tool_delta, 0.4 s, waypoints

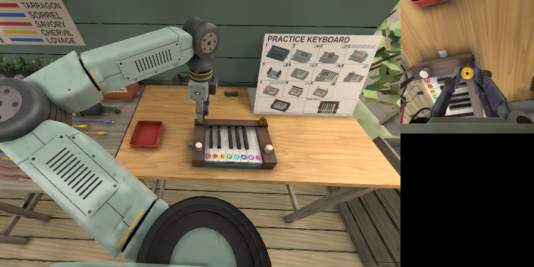R 3 396 402, 1 100 0, 24 0 97, 25. Base. Camera 495, 0 78 62, 100 0 0

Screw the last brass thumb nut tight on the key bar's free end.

R504499504500501497475 B500500500
